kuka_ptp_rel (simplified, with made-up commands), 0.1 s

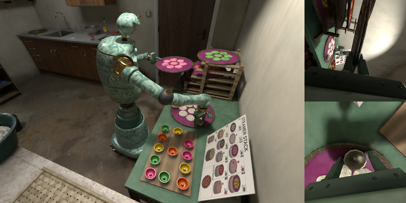R joints 69 38 -78 57 -134 88 -124, 572 -352 29, 1 -4 -100, -88 -48 1, 70. L joints -31 34 31 122 148 -57 20, 364 319 245, 71 -71 3, -3 2 100, 14. Torso joints 327. Base. Camera 193 -1078 837, 4 78 -62, 100 -8 -4

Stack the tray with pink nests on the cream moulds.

R: PTP_REL {A1 0.55, A2 0.48, A3 -0.17, A4 0.93, A5 -0.04, A6 0.72, A7 0.12}
L: PTP_REL {A1 -0.17, A2 -0.15, A3 -0.16, A4 0.12, A5 0.20, A6 -0.50, A7 -0.18}
L: GRIP(0.3)
